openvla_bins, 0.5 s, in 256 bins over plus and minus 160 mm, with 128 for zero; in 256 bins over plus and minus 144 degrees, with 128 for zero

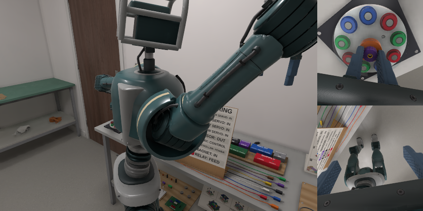R 353 -90 611, 0 93 37, 21 36 -91, 110. L -292 92 1473, 1 93 37, -100 4 -8, 23. Base. Camera 701, 0 -93 -37

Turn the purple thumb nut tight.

128 128 128 128 128 128 255 128 128 128 128 127 128 88 128 128 128
